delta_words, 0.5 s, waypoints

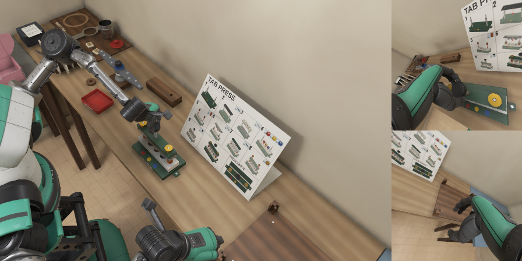R 12 807 277, 1 100 0, 91 0 41, 50, tips 15 14 124, 24 79 126, 7 79 126, -10 40 66, -21 39 59. L -150 873 755, 1 100 1, -18 1 -98, 37, tips 15 -20 124, 24 -72 125, 7 -73 125, -10 -40 60, -21 -40 54. Base. Camera 1064, 0 77 64, 100 0 0

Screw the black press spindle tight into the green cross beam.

R right 0 tipaway 0 open 1t500500500i500500500m500500500r500500500l500500500 L down 1 cw 63 tipleft 1 close 15t500483497i499509498m500509497r500499497l500499498 B500500500
